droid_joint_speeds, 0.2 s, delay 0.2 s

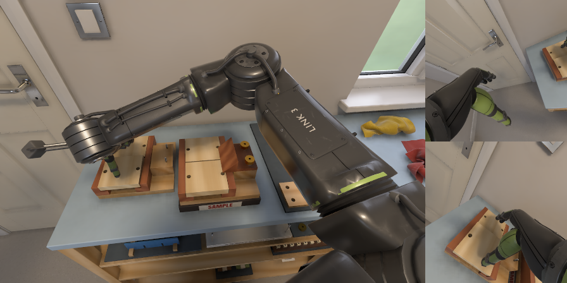R joints 103 7 -107 95 55 -81 107, 540 37 122, 18 2 -98, 96 -21 17, 96, tips 15 -11 123, 24 105 124, 6 106 126, -10 42 58, -22 41 52. L joints 109 65 -73 102 83 -92 36, 479 331 317, 0 -1 -100, -100 0 0, 96, tips 15 12 123, 21 -106 124, 4 -106 125, -13 -107 122, -28 -104 102. Torso joints 344. Base. Camera 96 -35 518, 65 -33 -69, -45 -89 0

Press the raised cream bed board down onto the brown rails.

[-0.02, 0.14, -0.02, -0.06, -0.18, 0.60, -0.62, 0.00, 0.000, -0.005, -0.002, 0.000, 0.000, 0.000, 0.000, -0.001, -0.005, 0.000, -0.011, 0.014, 0.000, 0.000, 0.000, 0.00, 0.00, 0.00, 0.00, 0.00, 0.00, 0.00, 0.00, 0.000, 0.000, 0.000, 0.000, 0.000, 0.000, 0.000, 0.000, 0.000, 0.000, 0.000, 0.000, 0.000, 0.000, 0.000, 0.000, 0.000, 0.000, 0.00]
